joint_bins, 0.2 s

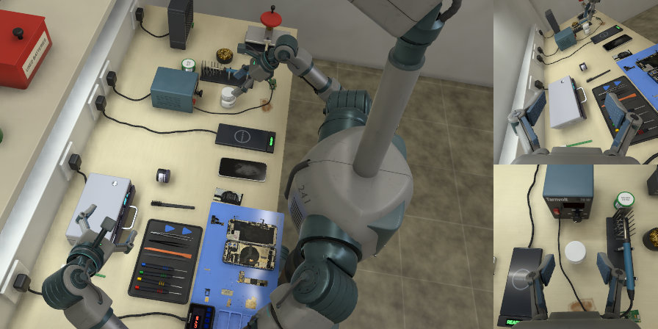R joints -15 37 44 127 -118 86 -12, 376 -479 99, 62 12 -78, 17 -98 -1, 72. L joints 47 37 -18 98 -77 88 -73, 516 152 231, 4 -88 -48, -91 17 -38, 96. Torso joints 283. Camera 191 540 1165, 6 -56 -83, -97 -23 9

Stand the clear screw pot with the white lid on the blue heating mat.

129 127 125 126 125 125 127 191 128 128 128 128 128 128 128 255 128
